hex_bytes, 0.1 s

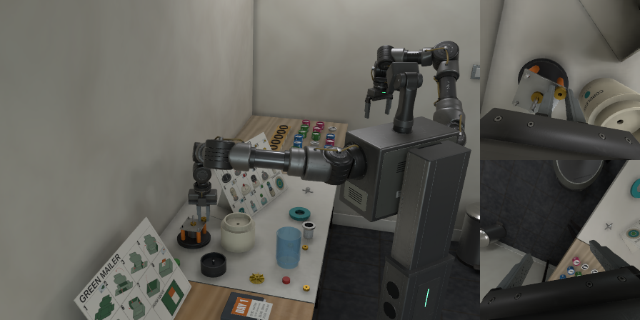R 632 711 2066, 0 100 0, -89 0 -45, 110. L -145 1000 1627, 0 100 0, 100 0 -2, 22. Base. Camera 1092, 0 42 91, 100 0 0

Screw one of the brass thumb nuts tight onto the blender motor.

8008008008008008000008008008008017FEADBFF7800800800
